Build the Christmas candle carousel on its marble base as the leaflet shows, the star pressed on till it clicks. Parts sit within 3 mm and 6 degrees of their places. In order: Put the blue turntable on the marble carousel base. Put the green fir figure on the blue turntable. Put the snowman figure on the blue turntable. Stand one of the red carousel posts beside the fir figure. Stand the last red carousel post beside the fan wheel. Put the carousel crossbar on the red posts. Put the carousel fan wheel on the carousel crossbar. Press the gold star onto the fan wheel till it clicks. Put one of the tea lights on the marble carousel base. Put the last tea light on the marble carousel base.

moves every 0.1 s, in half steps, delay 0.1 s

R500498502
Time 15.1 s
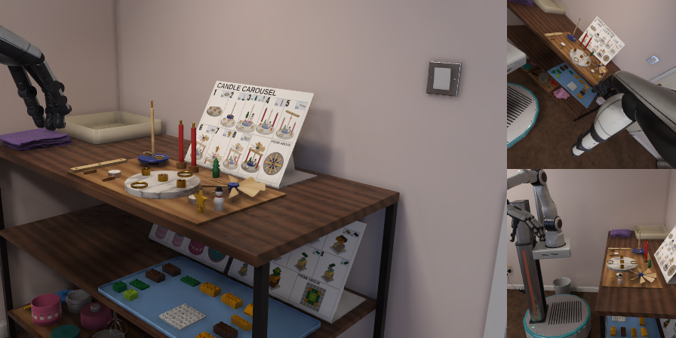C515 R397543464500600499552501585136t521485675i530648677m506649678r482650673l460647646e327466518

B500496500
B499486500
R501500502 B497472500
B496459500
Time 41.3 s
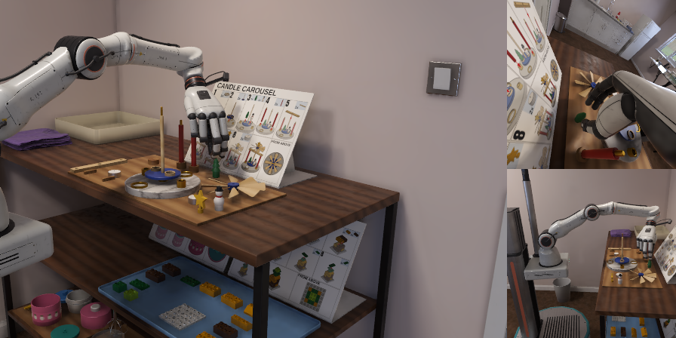C515 R475591632508600499538496407036t521538676i533595678m509595678r486557594l470555585e396522575

R500530498
R502540499
R502538499
R501532496
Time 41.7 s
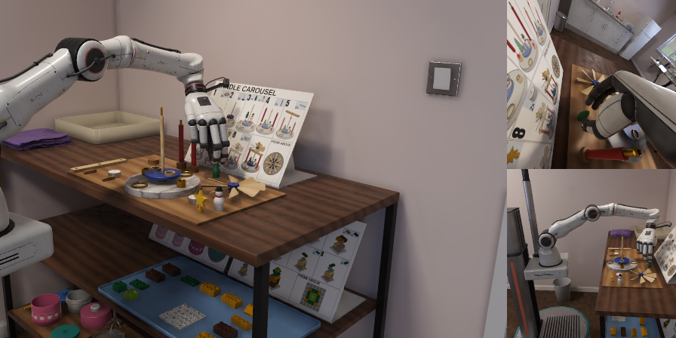C515 R476596632508600499537496407036t521538676i533595678m509595678r486557594l470555585e396524576

R501524496
R500512498
hold
hold
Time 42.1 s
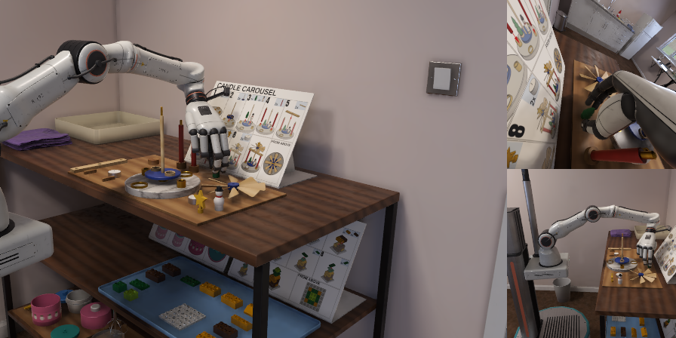C515 R476602632508600499537496407036t521538676i533595678m509595678r486557594l470555585e397525576

hold
Rt500505500i500496500m500495500
hold
Rt500505500i500496500m500495500
Rt500504500i500496500m500495500
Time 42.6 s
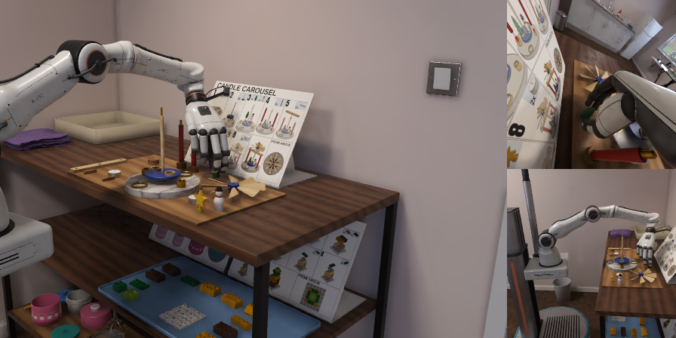C515 R476602632508600499538496407029t521541676i533592678m509592678r486557594l470555585e397525576

Rt500504500i500496500m500495500
Ri500496500m500495500
Rt500504500i500495500m500495500
Rt500504500i500496500m500495500
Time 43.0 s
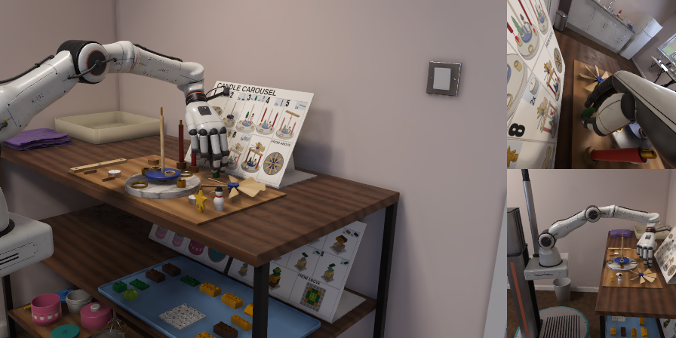C515 R476602632508600499538496407019t521546676i533587678m509586678r486557594l470555585e397525576

Rt500504500i500495500m500495500
Rt500499500i500495500m500499500
Rt500503499i500499499m500499499
Rt501507498i499499499m500498498r500500497l501500498
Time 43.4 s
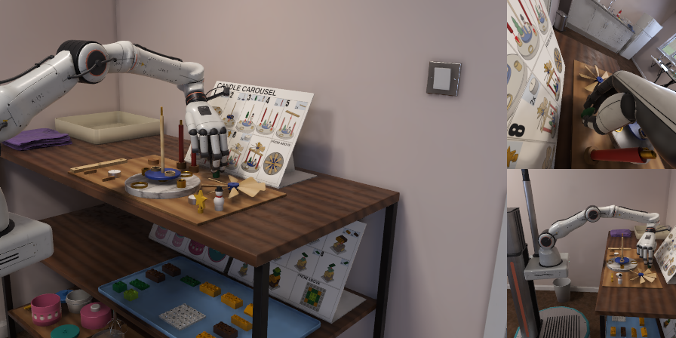C515 R476602632508600499538496407014t521547677i534583678m509582678r486557594l470555585e397525576

Rt501511497i499499499m500497498r500500496l501501496
Rt501507498m500497499r500500496
Ri500497499r500500496l501501496
Rr500500496l501501497
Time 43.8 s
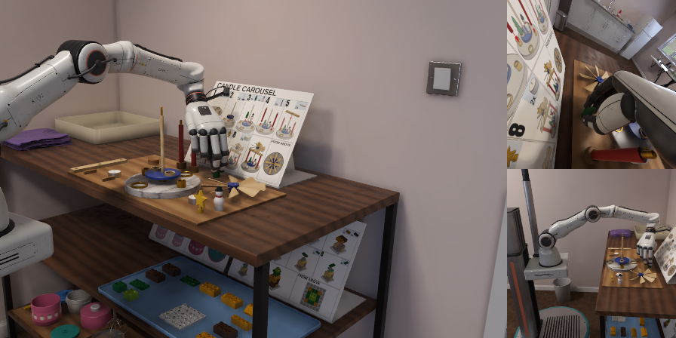C515 R476602632508600499538496407012t522549676i533584678m509582678r486557590l470556581e397525576

Rr500501496l501501497
Rr500501496l500501497
hold
R499486498i499497499r499501496l500501497
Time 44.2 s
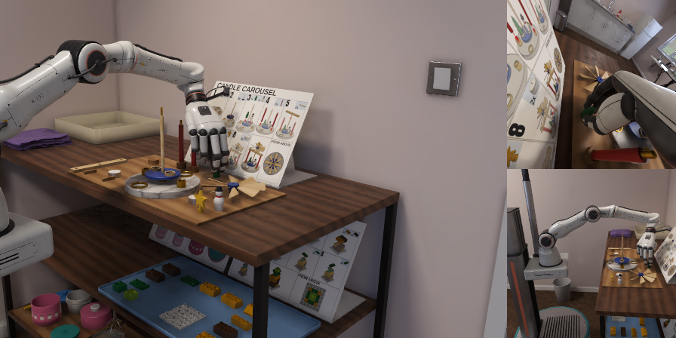C515 R476602632508600499538496407012t522549676i534584678m509582678r486558585l470558577e397525576

R499468496500504500500
R494450490500510498500r499501497l500501497
R486440482500520498500r500502498
R471442475500528500500t500507498i499496499m500496498
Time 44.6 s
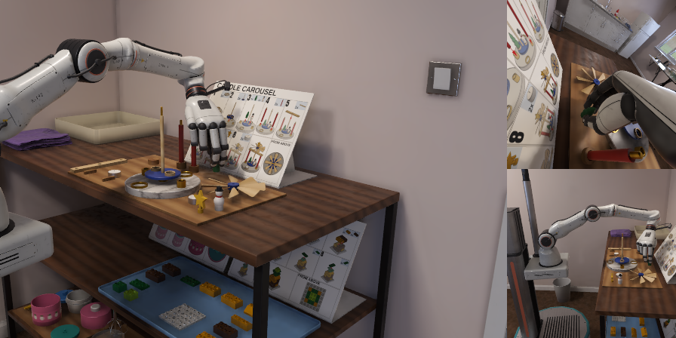C515 R476596631509600499534496406012t522549676i534584678m509582678r486558582l469559574e397524576

R457456474500532500500t500509498r500502499
R438472475500534500500
R422482482498534501500r499501499
R409488487498534501500
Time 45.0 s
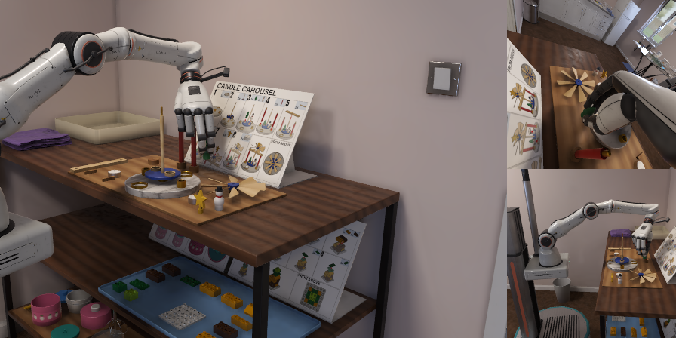C515 R467586626510600498512497401012t522549676i533584678m509582677r486560580l469559573e395519574

R399492495498536501500
R399492495497536503500
R405496492499536504500
R423500480499536504500
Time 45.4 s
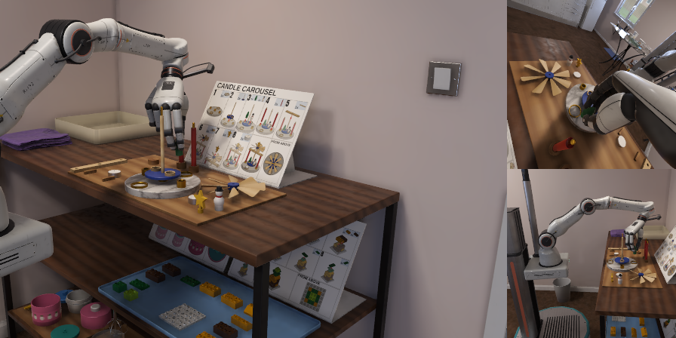C515 R446584625509599496486497401012t521550676i533584678m509582678r485561580l469559573e389512572

R445504465499534506500
R470510452499532506500
R489514442499528506500
R499514444501522504500
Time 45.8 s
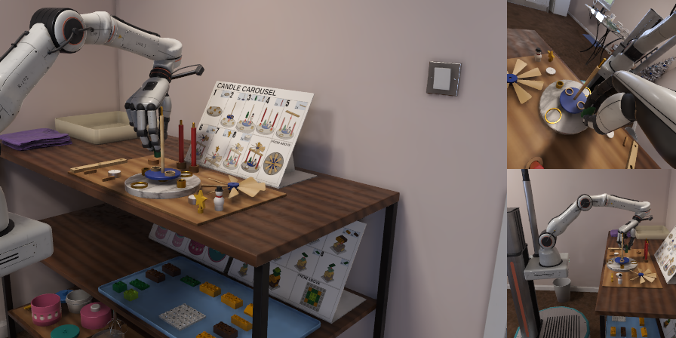C515 R434585619507600494462497408012t521550676i533584678m509582678r485561580l469559573e387506567

R504512456501514504500
R504506474500508502500
R503502488
hold
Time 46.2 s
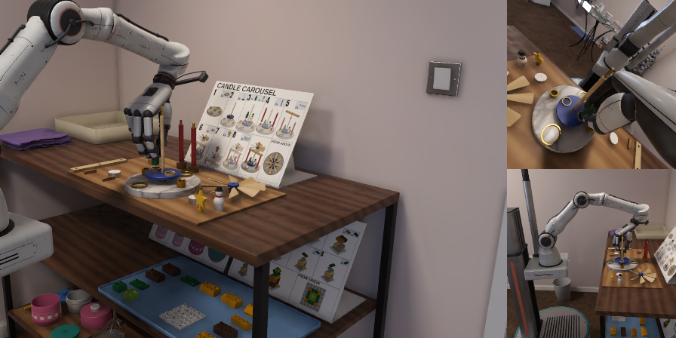C515 R435588610504600494451497413012t521550676i533584678m509582678r485561580l469559573e388502562

hold
hold
R499500498
R499504496
R499508496
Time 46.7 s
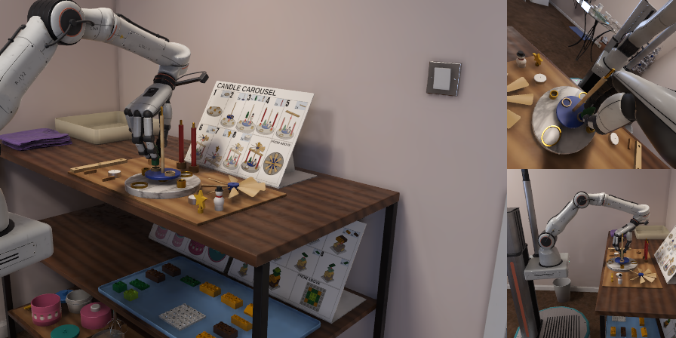C515 R435588610504600493451496413012t521550676i533584678m509582678r485561580l469559573e388502562

R499508498
R499506498
R499506498
R499508498
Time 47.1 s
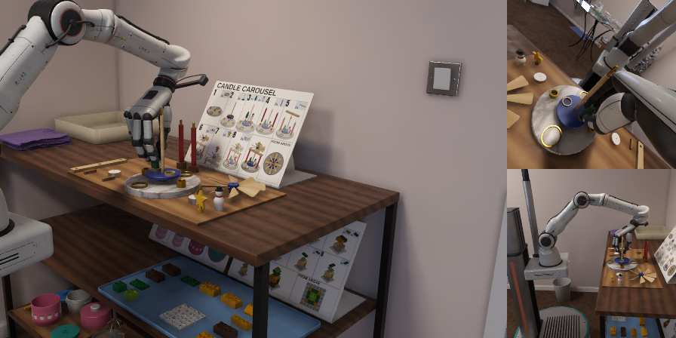C515 R434590609504600493451496413012t521550676i533584678m509582678r485561580l469559573e388502562

R500508498
R500506498
hold
hold
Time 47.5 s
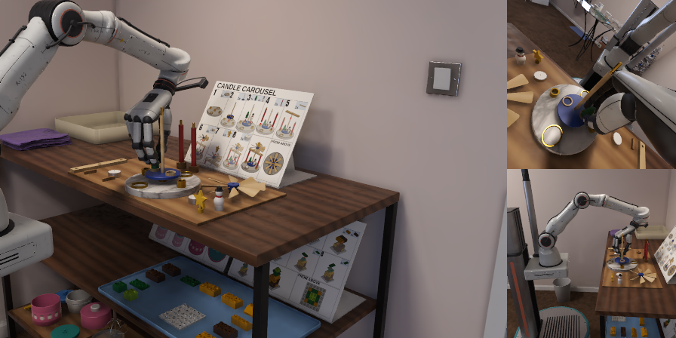C515 R434592609504600493451496413012t521550676i533584678m509582677r485561580l469559573e388502563

Rt500506498m500497499
Rt500502500i500499500m500499500
Rt500499500i500501500m500501500
Rt500499500i500502500m500501500
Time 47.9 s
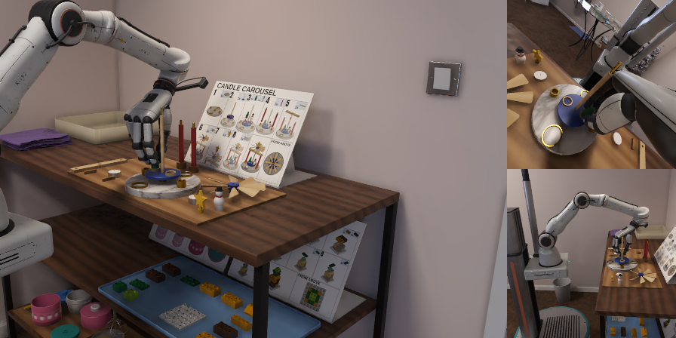C515 R434592609504600493451496413013t521549677i534584678m509582678r485561580l469559573e388502563

Rt500498500i500502500m500502500
Rt500498500i500503500m500503500
Rt500494500i500505500m500508500r500499502l500499502
Rt500493500i500507500m500509500r500498506l500500504
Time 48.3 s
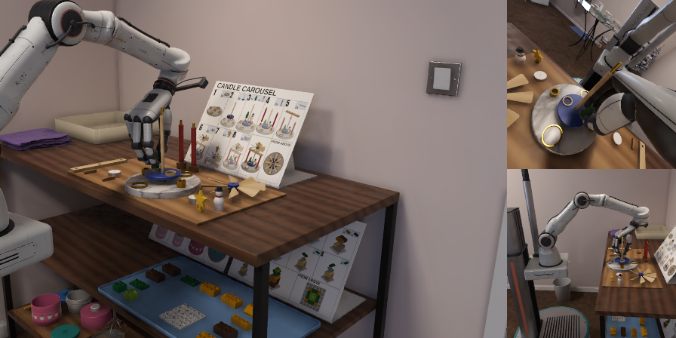C515 R434592609504600493451496413018t521546677i534587678m509585678r485561580l469559573e388502563

Rr500498505l500499505
Rr500498510l501499504
Rl502496505
Rr500499506l501498506
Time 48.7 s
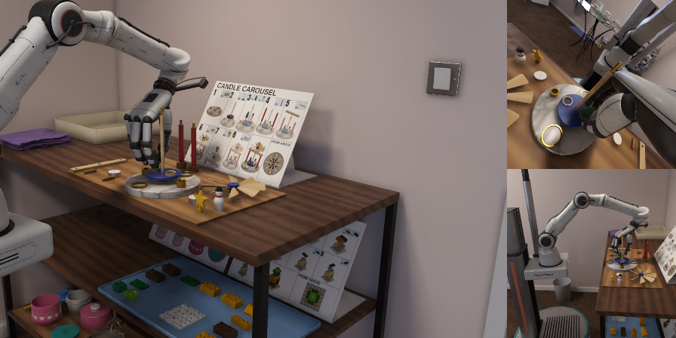C515 R434592609504600493451496413031t521540677i534593678m509593678r486557589l469558578e388502563

Rr500500503l501498504
Rl501500503
Rl501500502
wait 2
R498478500t500496500i500504500m500504500
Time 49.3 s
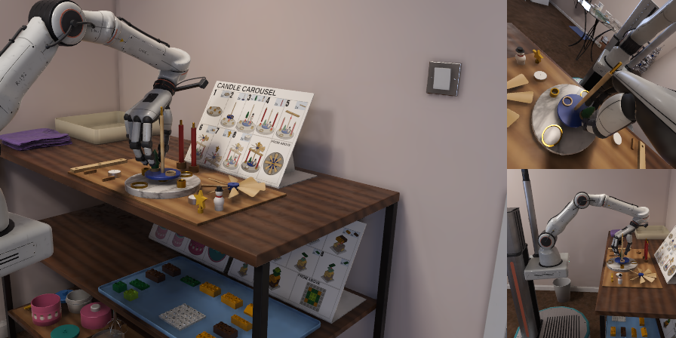C515 R434592609504600493451496413032t521540677i534593678m509593678r486557594l470555584e388502563

R498456501
R498442501
R496442501500496500500
R489452493498486500500
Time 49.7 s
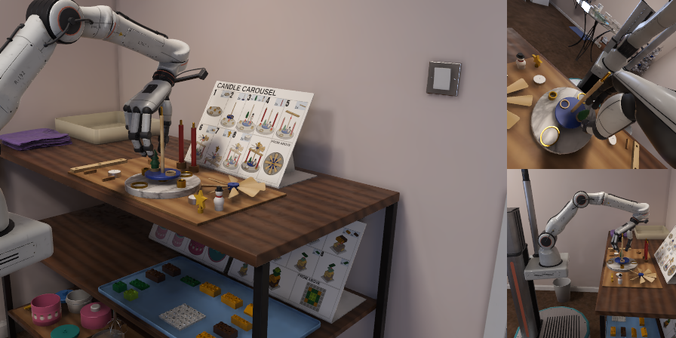C515 R434584610504600494451496413039t521536677i534597678m509597678r486557594l470555585e387501561

R481468483499476498500
R478482470499468498500
R477488460499466498500
R480496452499464496500
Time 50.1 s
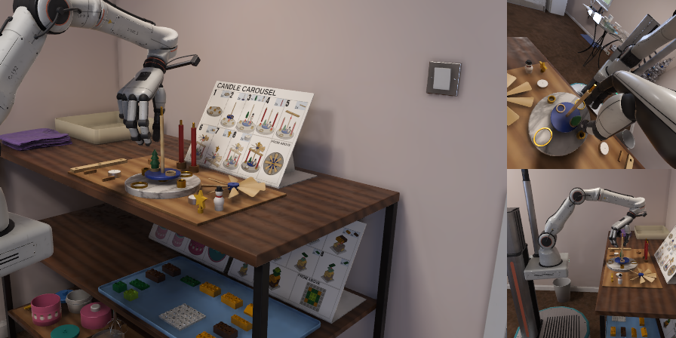C515 R431576607506600494466497406040t521536677i534597678m509597678r486557594l470555585e381495557

R488502448497464495500
R498504446497464497500
R511504445499466498500
R523506444499466496500
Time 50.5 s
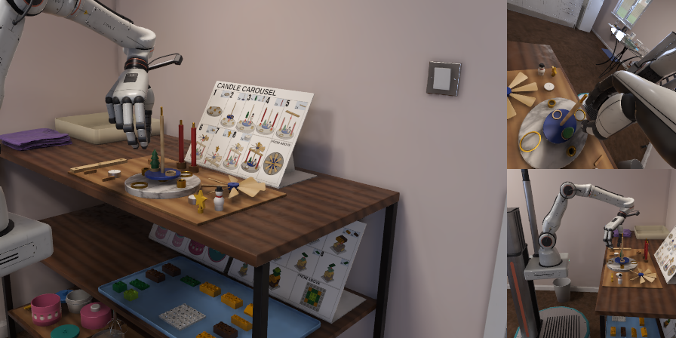C515 R429577596511599496493497400040t521536677i534597678m509597678r486557594l470555585e373486545

R534508442499464496500
R546508443500464498500
R556506443501466496500
R567506444501464496500
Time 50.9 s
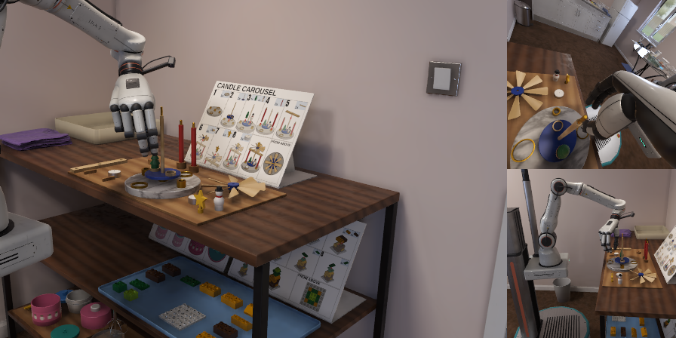C515 R437579585513599500520498402040t521536677i534597678m509597678r486557594l470555585e367480533

R574508445501464496500
R580510447501464496500
R580512449501466494500
R577514450501466494500
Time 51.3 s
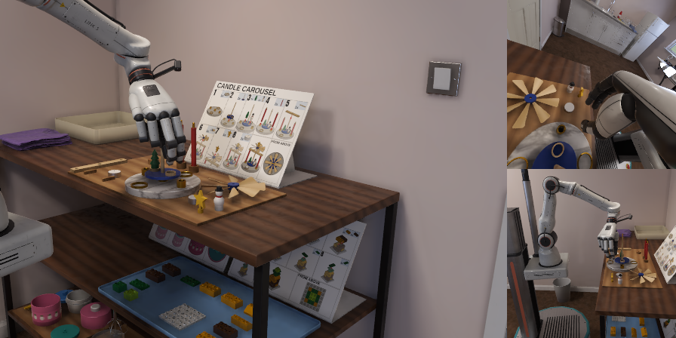C515 R453581574514599506547499412040t521536677i534597678m509597678r486557594l470555585e365478524

R577516452501464494500
R571520453503464495500
R564522453503466495500
R555524459501470494500
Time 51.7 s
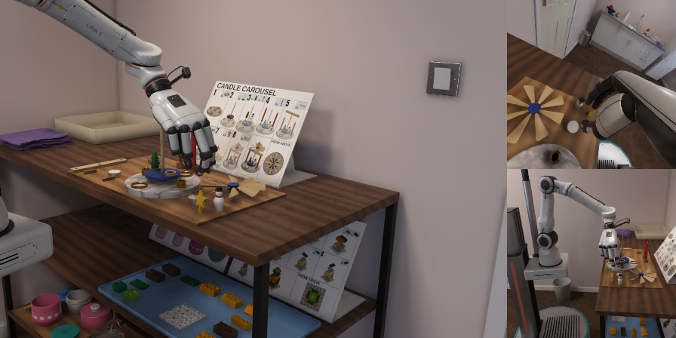C515 R469585565513599511569499428040t521536677i534597678m509597678r486557594l470555585e364477519

R545524467501474494500
R528518476501482496500
R516512483501490496500
R509506490501496496500
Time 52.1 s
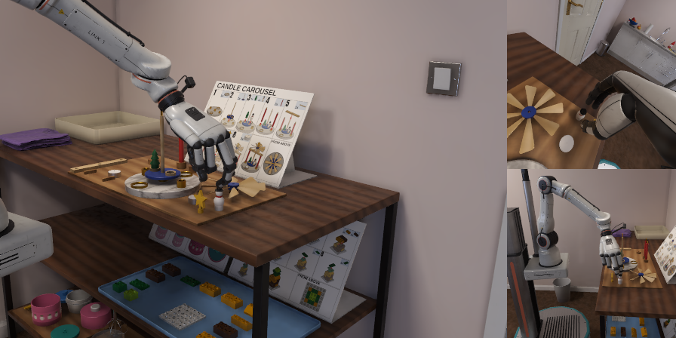C515 R479590558511598515582499443040t521536677i534597678m509597678r486557594l470555585e365477517

hold
hold
hold
hold
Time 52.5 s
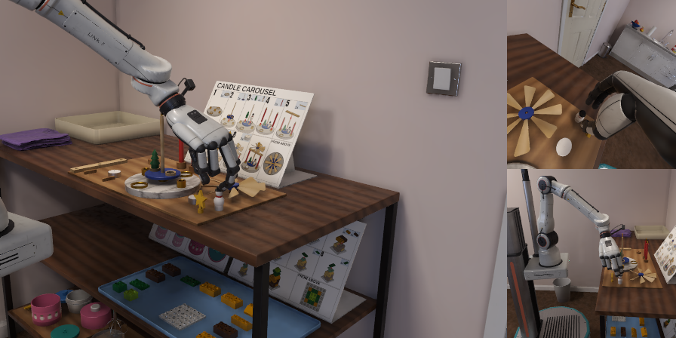C515 R480591557512598516583498445040t521536677i534597678m509597678r486557594l470555585e365477517

hold
R500500500
hold
R500500500
